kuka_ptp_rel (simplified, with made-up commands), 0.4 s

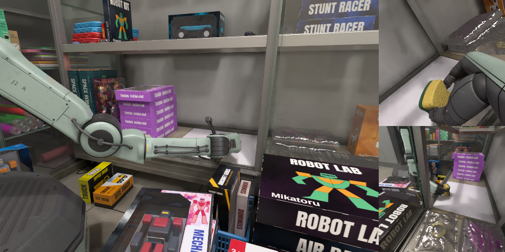R joints 5 39 45 70 -50 -7, 839 152 277, 8 90 -42, 100 -9 0, 23, tips 19 26 149, 20 84 150, 8 52 87, -14 49 78. Torso joints 8. Camera 368 -598 613, 38 88 -29, 92 -40 0

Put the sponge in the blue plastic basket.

PTP_REL {A1 0.00, A2 0.02, A3 -0.06, A4 0.02, A5 0.01, A6 -0.03}
GRIP(19.8)
SET_thumb({thumb_x 0.1, thumb_y -6.9, thumb_z -0.1})
SET_index({index_x -0.6, index_y 7.1, index_z 1.0})
SET_middle({middle_x 0.1, middle_y -0.4, middle_z 1.5})
